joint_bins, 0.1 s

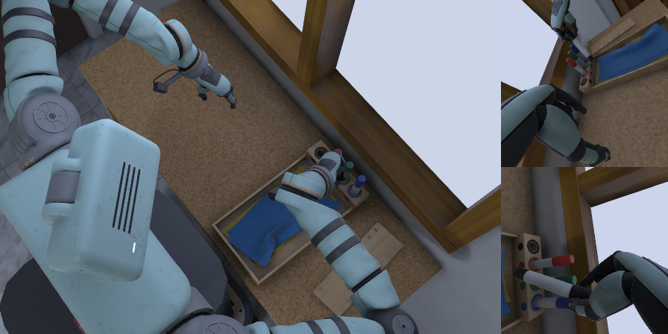R joints 66 46 -71 121 52 -100 82, 486 -97 178, 30 -33 -90, 85 52 9, 7, tips 13 26 104, 13 54 105, 6 38 53. L joints 69 85 -83 128 84 -35 16, 397 205 173, 0 0 -100, -55 84 0, 37, tips 12 -6 105, 13 -73 106, 5 -36 62. Torso joints 258. Base. Camera 95 -282 1352, 21 26 -94, 78 -63 0

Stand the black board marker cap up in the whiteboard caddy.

133 113 123 117 127 117 125 0 128 128 128 128 128 128 128 128 128 128 128 128 128 128 128 128 116 128 128 128 128 128 128 128 128 128 128 128 128 128
